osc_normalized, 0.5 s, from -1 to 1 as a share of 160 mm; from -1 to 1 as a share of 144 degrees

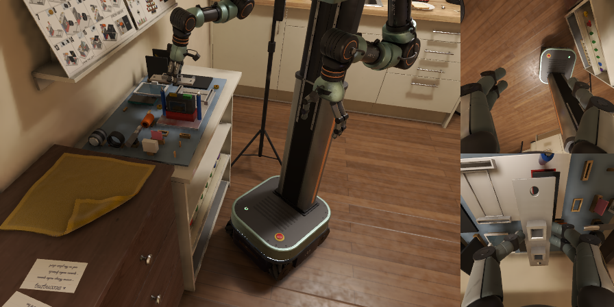R 356 -368 190, 13 -16 -98, 79 61 0, 37, tips 0 -27 145, 12 27 147, -12 27 146. L 253 251 254, 0 0 -100, 0 -100 0, 100, tips 0 60 146, 12 -58 147, -12 -58 147. Base. Camera 991 671 789, -52 -57 -63, -75 66 2

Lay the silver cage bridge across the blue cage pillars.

[-0.034, 0.212, -0.068, 0.000, 0.000, 0.000, 0.64, 0.000, 0.000, 0.000, 0.000, 0.000, 0.000, 0.000, 0.000, 0.000, -0.001, 0.005, -0.001, 0.000, 0.000, 0.000, -0.59, 0.000, 0.000, 0.000, 0.000, 0.000, 0.000, 0.000, 0.000, 0.000, 0.000, 0.000, 0.000]
